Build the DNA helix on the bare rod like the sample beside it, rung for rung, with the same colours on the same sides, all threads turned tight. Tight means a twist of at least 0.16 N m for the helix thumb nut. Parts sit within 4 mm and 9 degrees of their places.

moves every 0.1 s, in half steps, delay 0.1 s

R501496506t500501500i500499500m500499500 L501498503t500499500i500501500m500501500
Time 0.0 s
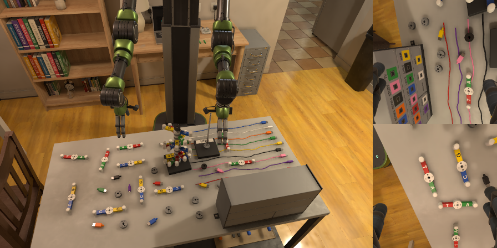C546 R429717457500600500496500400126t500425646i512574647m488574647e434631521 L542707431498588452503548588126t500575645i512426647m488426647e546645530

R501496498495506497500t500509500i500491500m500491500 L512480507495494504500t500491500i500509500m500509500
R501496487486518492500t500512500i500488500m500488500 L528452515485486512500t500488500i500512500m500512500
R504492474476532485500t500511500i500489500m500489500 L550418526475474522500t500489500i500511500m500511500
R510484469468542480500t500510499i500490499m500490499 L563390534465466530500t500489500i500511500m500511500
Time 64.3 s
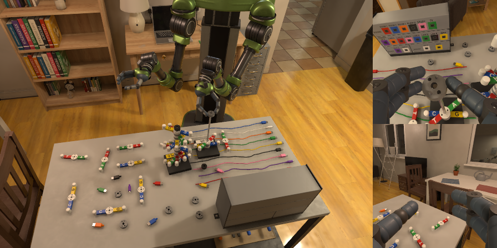C546 R426686495430502429429486569044t500469645i512530646m488530646e484751589 L533700462528555421404523482028t500523646i512479646m488477647e569734548

L503524502
L503552502
L503588502t500496499i500501500m500505499
L503610502
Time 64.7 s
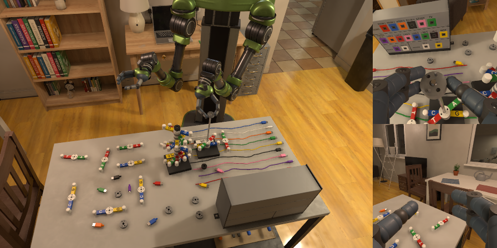C546 R426686495430502428429486569044t500469645i512530646m488530646e484751589 L533707462528555421404523482026t500521645i512478646m488479646e572738551

L502624501t500497499
L502628501m500501500
L501628503t500498500i500503499
L501622503t500499500
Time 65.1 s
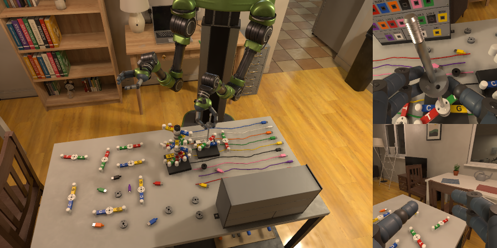C546 R426686495430502428429486569044t500469645i512530646m488530646e484751588 L533729462528555421404523482022t500519644i512478647m488481646e581745561

L501604503
L501580503t500501500i500502499m500499500
L501554503i500502500
L502534501
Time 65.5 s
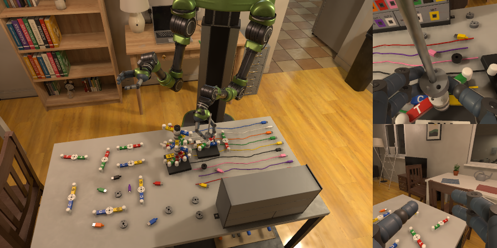C546 R426686495430502429429486569044t500469645i512530646m488530646e484751588 L533745462528555421404523482023t500519645i512478646m488481646e586749567

L502524501i500501500
L502518501
hold
hold
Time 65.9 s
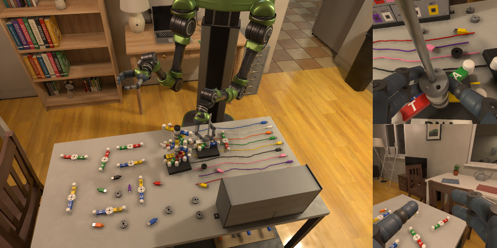C546 R426686495430502429429486569044t500469645i512530646m488530646e484751588 L533749462528555421404523482023t500520645i512478647m488481646e587749568

Lt500501501
hold
hold
hold
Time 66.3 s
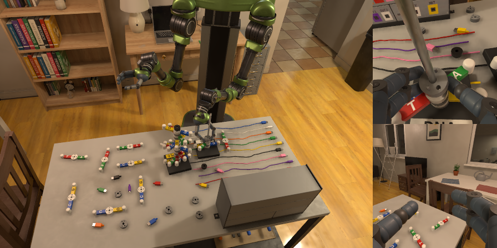C546 R426686495430502429429486569044t500469645i512530646m488530646e484751589 L533749462528555421404523482025t500521646i512478647m488481646e587749568

hold
hold
L499500502
hold
hold
